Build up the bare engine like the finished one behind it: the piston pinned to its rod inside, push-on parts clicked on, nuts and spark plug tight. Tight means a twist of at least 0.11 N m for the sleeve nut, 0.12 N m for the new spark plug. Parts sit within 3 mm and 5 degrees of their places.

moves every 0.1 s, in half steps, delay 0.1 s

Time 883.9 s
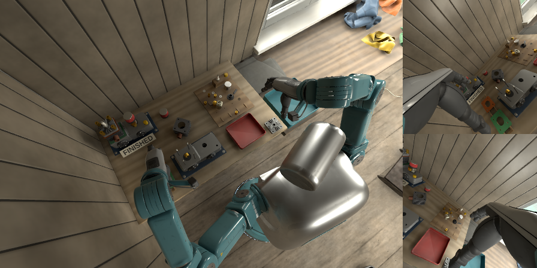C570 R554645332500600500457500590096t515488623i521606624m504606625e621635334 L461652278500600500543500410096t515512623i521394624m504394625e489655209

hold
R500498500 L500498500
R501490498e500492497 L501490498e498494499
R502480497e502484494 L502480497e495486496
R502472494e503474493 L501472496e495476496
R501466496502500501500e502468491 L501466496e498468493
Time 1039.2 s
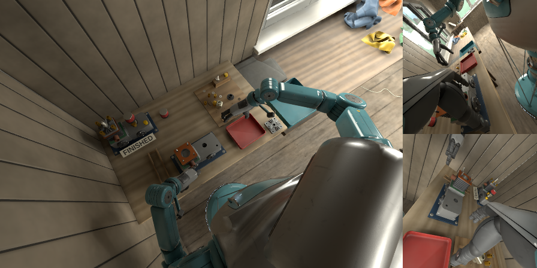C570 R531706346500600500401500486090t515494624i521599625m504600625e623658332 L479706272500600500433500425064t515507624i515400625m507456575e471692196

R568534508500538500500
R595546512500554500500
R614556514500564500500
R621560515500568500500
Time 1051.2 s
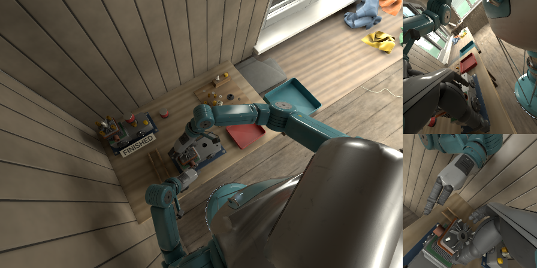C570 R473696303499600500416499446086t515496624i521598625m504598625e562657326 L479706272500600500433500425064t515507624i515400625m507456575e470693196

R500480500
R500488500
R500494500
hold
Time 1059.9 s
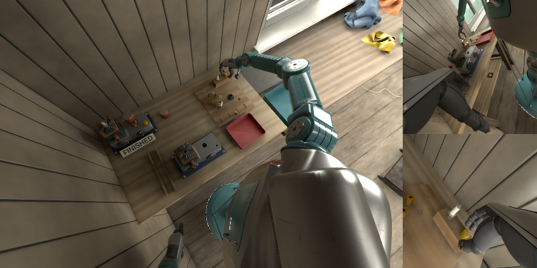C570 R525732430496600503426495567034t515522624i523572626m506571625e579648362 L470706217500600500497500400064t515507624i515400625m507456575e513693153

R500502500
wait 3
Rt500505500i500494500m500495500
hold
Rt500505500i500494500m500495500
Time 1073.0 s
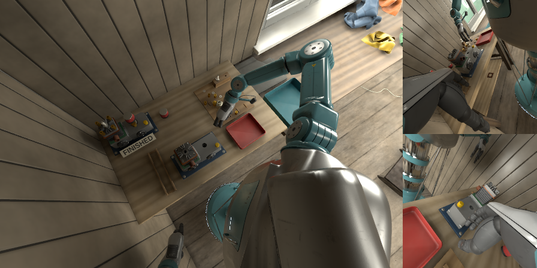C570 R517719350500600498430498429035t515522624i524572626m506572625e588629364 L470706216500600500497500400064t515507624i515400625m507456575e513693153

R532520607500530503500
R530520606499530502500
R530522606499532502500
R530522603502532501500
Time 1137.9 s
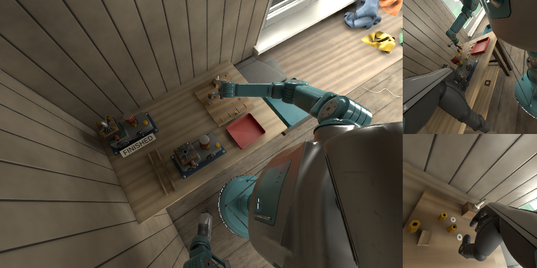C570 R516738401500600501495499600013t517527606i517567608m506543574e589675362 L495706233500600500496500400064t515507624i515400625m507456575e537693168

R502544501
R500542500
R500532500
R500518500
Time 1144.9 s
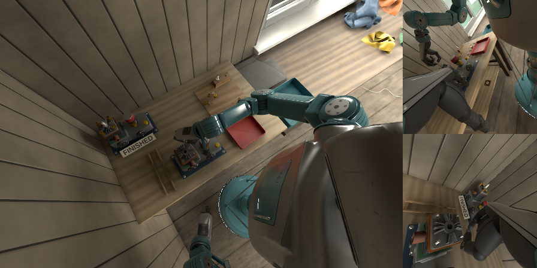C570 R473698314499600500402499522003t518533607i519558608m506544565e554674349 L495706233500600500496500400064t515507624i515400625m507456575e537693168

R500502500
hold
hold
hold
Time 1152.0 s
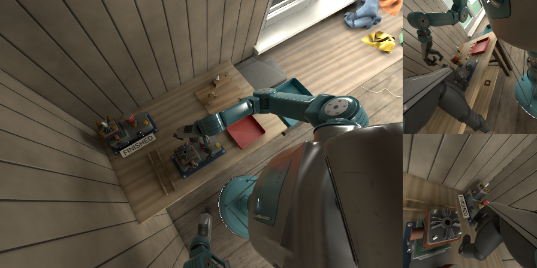C570 R475698318499600500402499521013t517527607i518567608m506544574e557674352 L495706232500600500496500400064t515507624i515400625m507456575e537693168

R533540596
R532548597
R532548597
R532546597
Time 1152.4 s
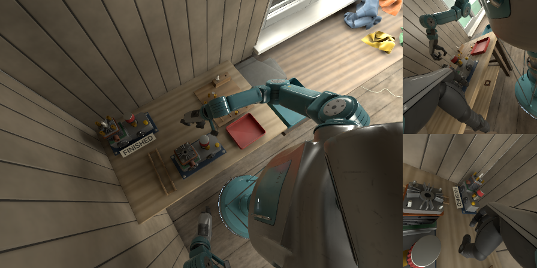C570 R481704337499600500402499521012t517528607i518567608m506544574e571672361 L495706233500600500496500400064t515507624i515400625m507456575e537693168

R534546599
R532548597e556472529
R532548597
R532546597
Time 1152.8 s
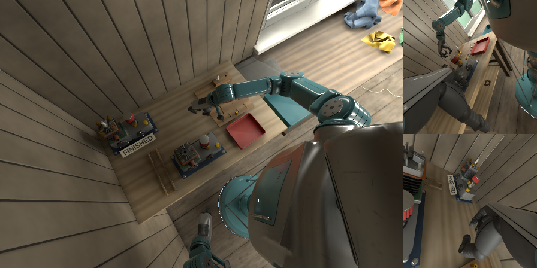C570 R488714357499600500402499521012t517528607i518567608m506544574e584668368 L495706233500600500496500400064t515507624i515400625m507456575e537693168

R532548597
R532546597
R532546597
R532546597
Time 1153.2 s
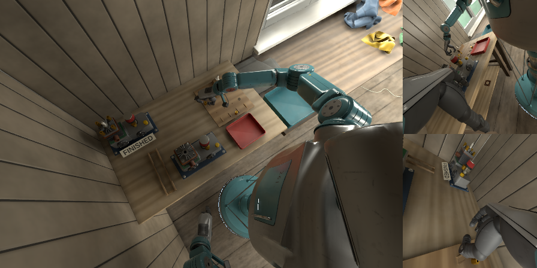C570 R494722375499600500402499521012t517528607i518567608m506544574e591663371 L495706233500600500496500400064t515507624i515400625m507456575e537693168

R532546597
R532546595
R527540581
R519530559
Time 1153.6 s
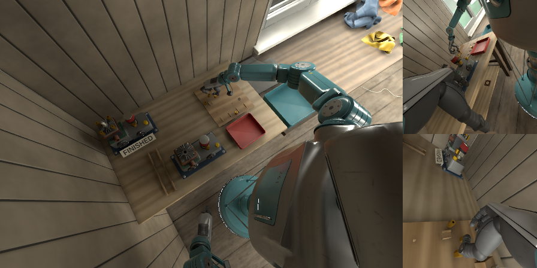C570 R502733398499600500402499521012t517528607i518567608m506544574e590662372 L495706233500600500496500400064t515507624i515400625m507456575e537693168

R511518537
R506510518
R502504510
hold
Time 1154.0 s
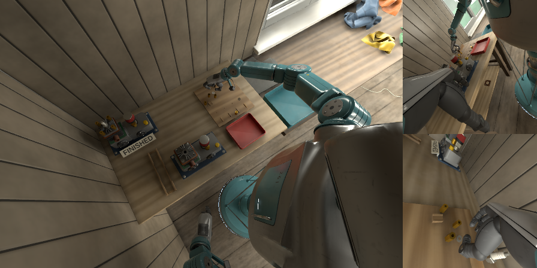C570 R505738407499600500402499521012t517528607i518567608m506544574e587664371 L495706233500600500496500400064t515507624i515400625m507456575e537693168

hold
hold
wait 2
R503518500
R503536500
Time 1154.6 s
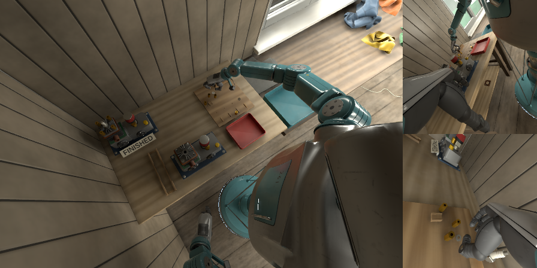C570 R505738407499600500402499521012t517528607i518567608m506544574e587664371 L495706233500600500496500400064t515507624i515400625m507456575e537693168

R501546498
R500542500503500500500
R500532500
R500518500
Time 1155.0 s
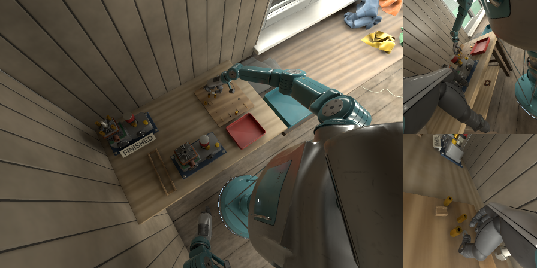C570 R505746407499600500402499521012t517528607i518567608m506544574e583668368 L495706233500600500496500400064t515507624i515400625m507456575e537693168

R500506500500500500500
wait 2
R500502500
hold
R500504500t500499499
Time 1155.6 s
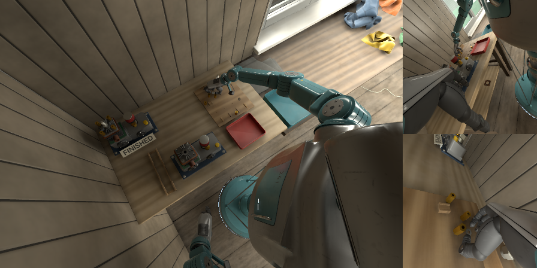C570 R505748407499600501402499521012t517528607i518567608m506544574e582669367 L495706233500600500496500400064t515507624i515400625m507456575e537693168

hold
R500504500
hold
Rt500500501i499500501
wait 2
Rt501502501i500498501
Rt501505500i501495500
hold
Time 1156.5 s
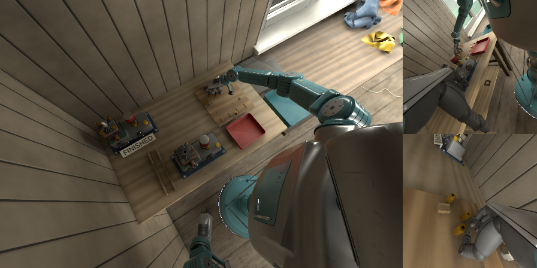C570 R505748407499600501402499521012t517527606i517566608m506544574e581669367 L495706232500600500496500400064t515507624i515400625m507456575e537693168

Ri500495500
Rt500502500i500496500
Rt500502500i500496500
Rt500502500i501496500
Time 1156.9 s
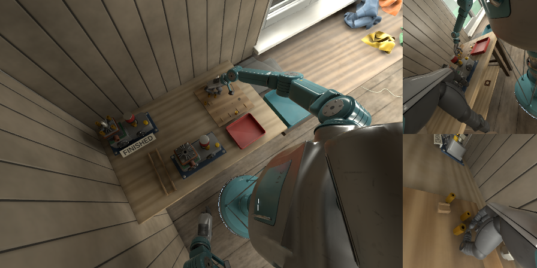C570 R505748407499600501402499521005t518532606i518560607m506544574e581669367 L495706232500600500496500400064t515507624i515400625m507456575e537693168

Rt500503500i501496500
Rt500500499i500499500
Rt500502498i500498498m500500497
hold
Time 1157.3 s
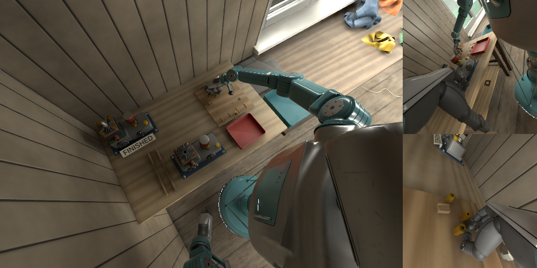C570 R505748407499600501402499521003t518533607i519558608m506544574e581669367 L495706232500600500496500400064t515507624i515400625m507456575e537693168

Rt500504499i500497499m500500497
Rm500500497
Rm500500497
Rm500500497
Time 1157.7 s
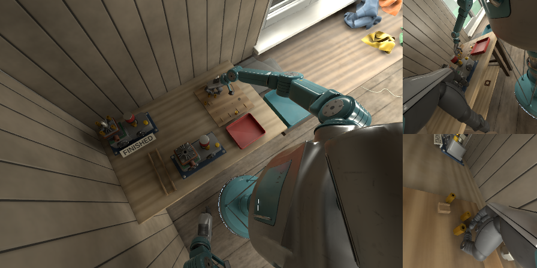C570 R505748407499600501402499521003t518533606i518559607m507544571e581669367 L495706232500600500496500400064t515507624i515400625m507456575e537693168

hold
R502502501m500500497
R502496501
R502486501
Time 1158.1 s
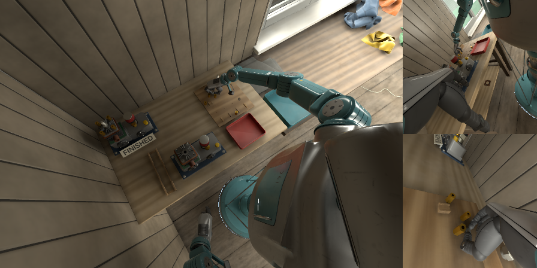C570 R505748407499600501402499521003t518533607i518558608m507544567e581669367 L495706232500600500496500400064t515507624i515400625m507456575e537693168

R500474500i501496498m500501498
R501474498t500502499i500497499m500500499
R500480500m500500501
hold
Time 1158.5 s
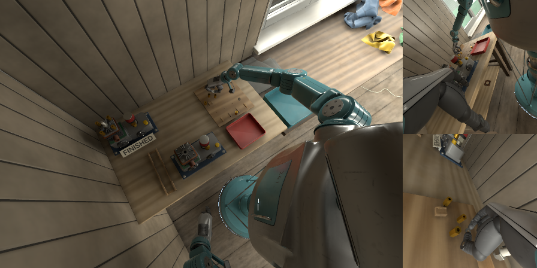C570 R505744407499600501402499521003t518533607i518558608m507544565e584667369 L495706233500600500496500400064t515507624i515400625m507456575e537693168

R500496500m500500502
hold
hold
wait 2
R498484499
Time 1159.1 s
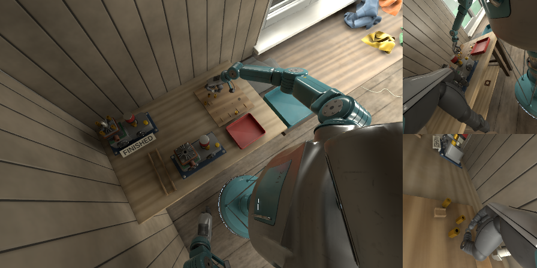C570 R505743407499600501402499521003t518533607i518558608m507544567e585666369 L495706233500600500496500400064t515507624i515400625m507456575e537693168

R498464493500498500500
R494444469500486500500
R488432439500474500500
R480432407500460500500
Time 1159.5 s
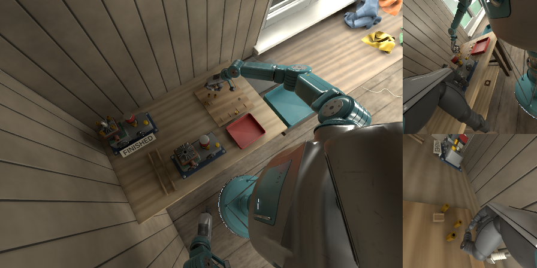C570 R505738406499600501402499519003t518533607i518558608m507544567e589663371 L495706233500600500496500400064t515507624i515400625m507456575e537693168

R475440388498452499500
R471446379497448500500
R469444378497448500500
R469444378498448499500t501503498i501496498
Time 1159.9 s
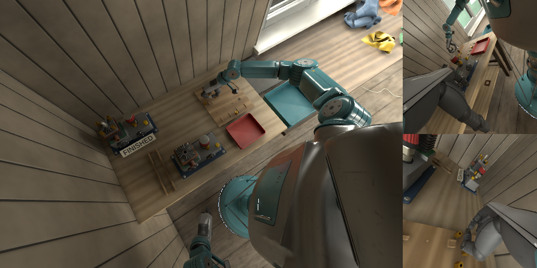C570 R500723383499600501401499485003t518533607i518558608m507544567e592659374 L495706233500600500496500400064t515507624i515400625m507456575e537693168

R471446377498448499500t501504498i501495498m500500499
R471446377497448500500t500504498m500500498
R471446379497448500500
R471446379498448499500i501496498e433502490
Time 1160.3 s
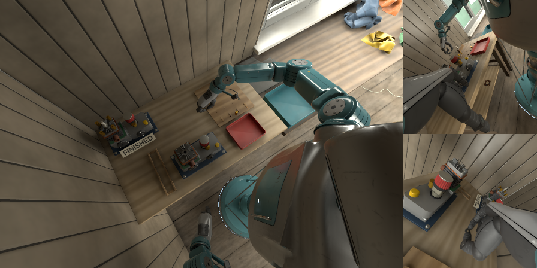C570 R494712358499600500413499450003t518533607i518558608m507544566e585660373 L495706233500600500496500400064t515507624i515400625m507456575e537693168

R471446379500448500500t500503499
R471446379500448500500m500500501
R472446378498450499500t500502499i500497498
R471446379498450499500m500500502
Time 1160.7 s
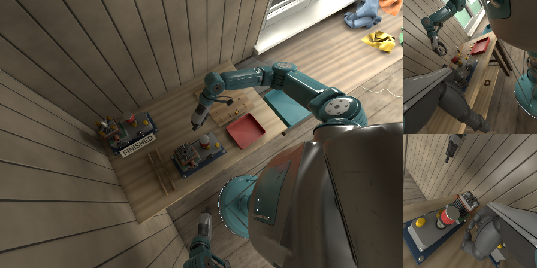C570 R488700332499600500438499422003t518533607i519558608m507544565e569660370 L495706233500600500496500400064t515507624i515400625m507456575e537693168

R471452382498450499500
R475478393499454502500
R480510413499464502500
R490532448498478499500
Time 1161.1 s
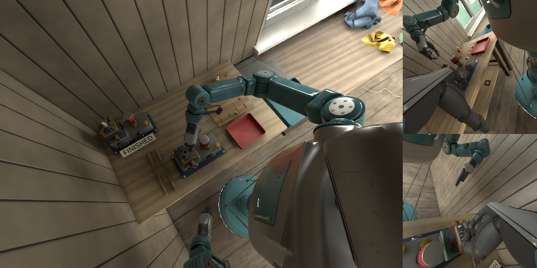C570 R482691308500600499469499405003t518533607i518558608m507544567e550659360 L495706232500600500496500400064t515507624i515400625m507456575e537693168

R495540481
R498532499t501503498i501496498
R502518501
R500506500t500503498
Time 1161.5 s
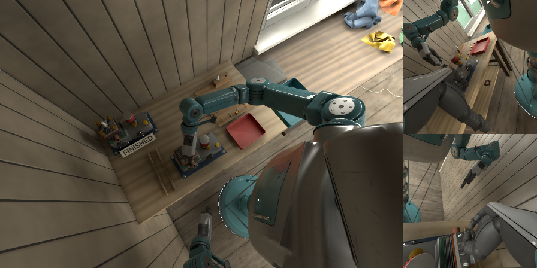C570 R480698301501600498479499402003t518533607i518558608m507544567e546662354 L495706233500600500496500400064t515507624i515400625m507456575e537693168

R500502500
hold
hold
hold
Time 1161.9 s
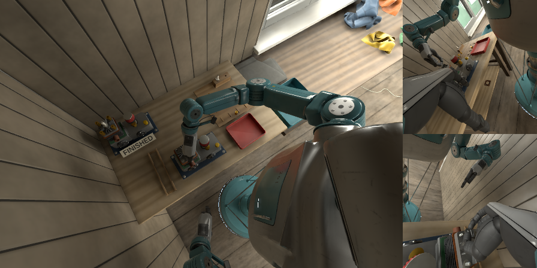C570 R480699301500600498479499402003t518533607i519558608m507544567e546663354 L495706233500600500496500400064t515507624i515400625m507456575e537693168

hold
R500504500502500501500
R500506500
R503506500
R503508500
R500510500
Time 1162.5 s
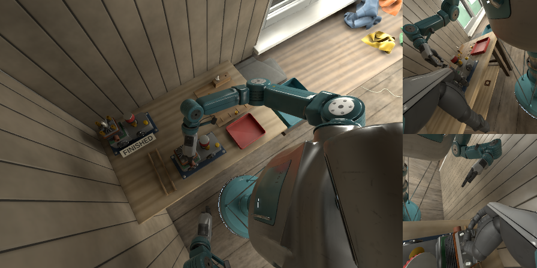C570 R481700301500600499479499402003t518533607i519558608m507544567e547663354 L495706233500600500496500400064t515507624i515400625m507456575e537693168

R500510500
R500510500
R500510500
R500508500
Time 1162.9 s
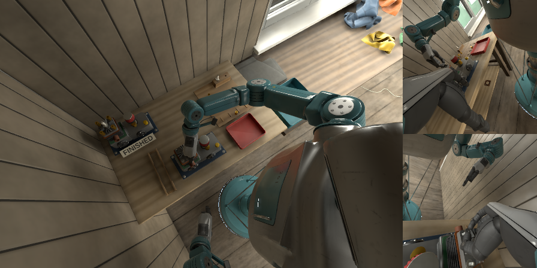C570 R481702301500600499479499402003t518533607i519558608m507544567e547664354 L495706233500600500496500400064t515507624i515400625m507456575e537693168

R500506500
R500504500
R500504500
hold
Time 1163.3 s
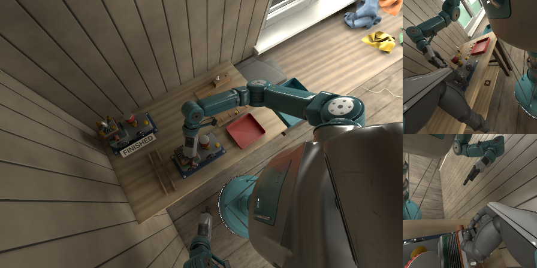C570 R481703301500600499479499402003t518533607i519558608m507544567e547664354 L495706233500600500496500400064t515507624i515400625m507456575e537693168

R500502500
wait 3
Rt500502499i500498499
Rt499500500i500499500
Rt500499500i500501500
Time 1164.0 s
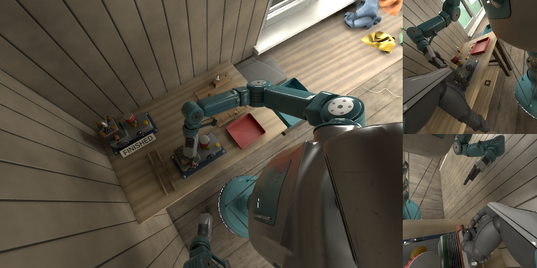C570 R481704301500600499479499402003t518533607i519558608m507544567e547664354 L495706233500600500496500400064t515507624i515400625m507456575e537693168

Rt500498500i500502500
Rt500497500i500503500
Rt500493501i499508500m500500503
Rt500496500m500499505
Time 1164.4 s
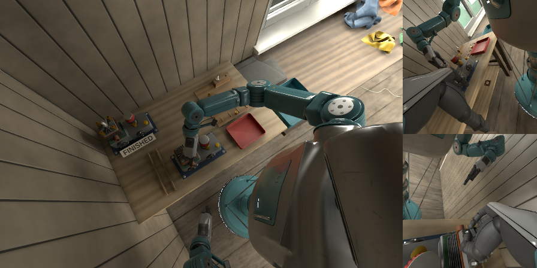C570 R481704301500600499479499402006t518531607i518560608m507544567e547664354 L495706233500600500496500400064t515507624i515400625m507456575e537693168

Rm500499505
Rm500500504
hold
R500492500
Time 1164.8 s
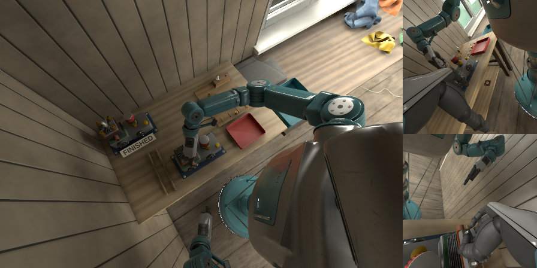C570 R481704301500600499479499402013t518527607i518567608m507543573e547664354 L495706233500600500496500400064t515507624i515400625m507456575e537693168

R500476500
R508456512500508500500
R521442532500524500500
R537458556500542500500
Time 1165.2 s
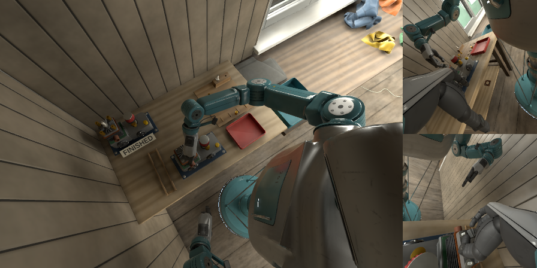C570 R481699302500600499477499403013t518527607i518567608m507544574e548663355 L495706232500600500496500400064t515507624i515400625m507456575e537693168

R551498577500558500500
R558532587500566500500e625502562
R560546592500570500500
R560548592500570500500
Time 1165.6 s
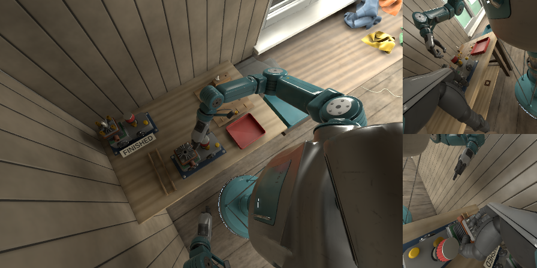C570 R491697317499600500442499419013t518527607i518567608m507544574e566662367 L495706233500600500496500400064t515507624i515400625m507456575e537693168

R560548592500570500500
R560546592500570500500
R558548590500570500500
R558548590500570500500
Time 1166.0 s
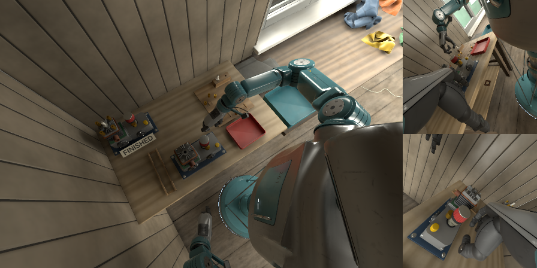C570 R503707336499600500409499458013t518527607i518567608m507544574e592659374 L495706233500600500496500400064t515507624i515400625m507456575e537693168

R558548590500570500500
R560546592500570500500
R560548592500570500500
R558548590500570500500
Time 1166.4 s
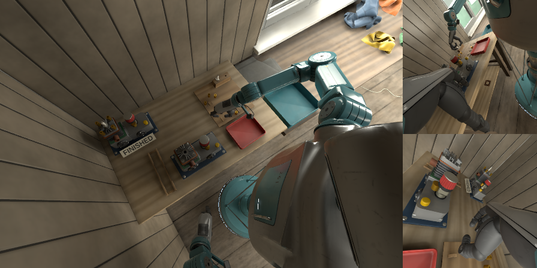C570 R516717355499600500400499507013t518527607i518567608m507544574e608652375 L495706233500600500496500400064t515507624i515400625m507456575e537693168

R558548590500572500500
R560548592500572500500
R560548592500572500500
R558548590501570498500e514520486
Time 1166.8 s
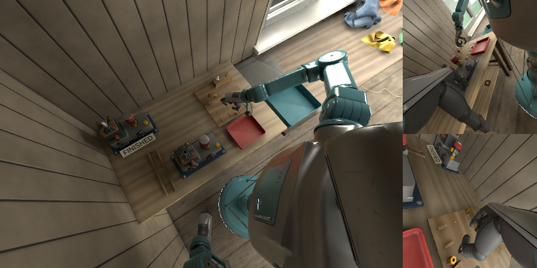C570 R528727374499600500416499555013t518527607i518567608m507544574e616650373 L495706233500600500496500400064t515507624i515400625m507456575e537693168

R555546588501566498500
R547538573500556500500
R534526550500542500500
R522516530501526498500
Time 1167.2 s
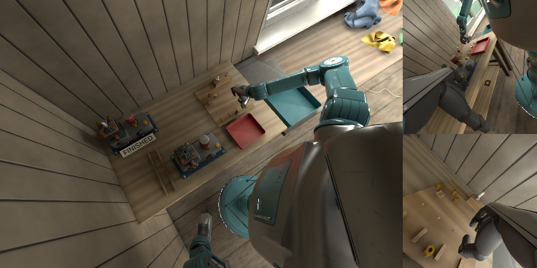C570 R540736392499600500449499586013t518527607i518567608m507544574e619655370 L495706233500600500496500400064t515507624i515400625m507456575e537693168

R510510516501514498500
R504504508
hold
R500500500
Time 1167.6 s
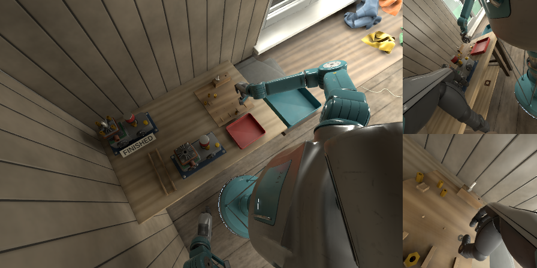C570 R543738396500600501461499592013t518527607i518567608m507544574e618657369 L495706233500600500496500400064t515507624i515400625m507456575e537693168

hold
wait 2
R501512498500498500500
R503522500502496501500
R506532499500494503500
